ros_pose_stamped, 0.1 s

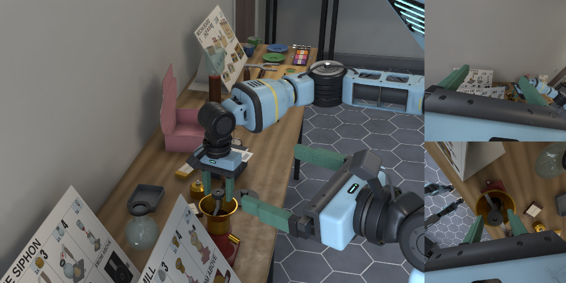R 578 -149 996, -1 0 -100, 96 -27 -1, 52. L 380 362 1401, 89 -46 -7, -44 -88 16, 110. Base. Camera 324 950 1792, 21 -84 -50, -97 -23 -2
right_pose: {position: {x: 0.5783, y: -0.1487, z: 0.9956}, orientation: {x: -0.797, y: -0.604, z: 0.004, w: 0.003}}
right_gripper: {position: 0.0517}
left_pose: {position: {x: 0.3800, y: 0.3617, z: 1.4006}, orientation: {x: 0.722, y: -0.117, z: 0.648, w: 0.213}}
left_gripper: {position: 0.1100}
base: {forward: 0.0000, left: 0.0000, turn_left: 0.000}

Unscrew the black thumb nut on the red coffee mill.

right_pose: {position: {x: 0.5783, y: -0.1487, z: 0.9962}, orientation: {x: -0.797, y: -0.604, z: 0.004, w: 0.003}}
right_gripper: {position: 0.0117}
left_pose: {position: {x: 0.3800, y: 0.3617, z: 1.4005}, orientation: {x: 0.722, y: -0.117, z: 0.648, w: 0.213}}
base: {forward: -0.0001, left: -0.0002, turn_left: 0.000}
